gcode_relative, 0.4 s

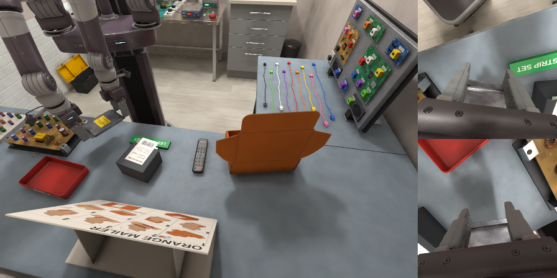R 500 -93 118, -1 4 -100, -74 -67 -2, 56. L 382 40 115, 2 -2 -100, 74 67 0, 55. Base. Camera 1084 326 659, -66 9 -75, 15 99 -2

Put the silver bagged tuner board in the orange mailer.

T1 G91 G1 X-22.8 Y34.4 Z0.3 A0.1 B0.1 C-15.8 S55.0
T2 G91 G1 X13.9 Y59.3 Z-0.4 A-0.3 B0.1 C-15.4 S54.7
